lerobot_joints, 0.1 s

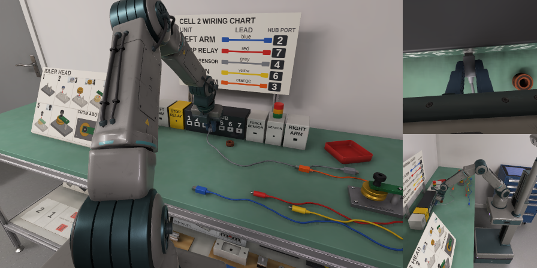R joints -22 42 -21 93 22 24 -6, 705 65 47, 42 -2 -91, -6 -100 0, 16. Torso joints 481. Base. Camera -127 -187 468, 84 30 -46, 32 -95 -2
{"j1.pos": -22.0, "j2.pos": 41.9, "j3.pos": -21.2, "j4.pos": 92.6, "j5.pos": 22.1, "j6.pos": 24.2, "j7.pos": -5.9, "grip.pos": 14, "t1.pos": 481.0, "forward.pos": 0.0, "left.pos": 0.0, "turn_left.pos": 0.0}

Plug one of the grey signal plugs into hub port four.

{"j1.pos": -21.7, "j2.pos": 43.0, "j3.pos": -21.3, "j4.pos": 90.7, "j5.pos": 22.1, "j6.pos": 24.0, "j7.pos": -5.8, "grip.pos": 0, "t1.pos": 481.0, "forward.pos": 0.2, "left.pos": 0.0, "turn_left.pos": 0.0}
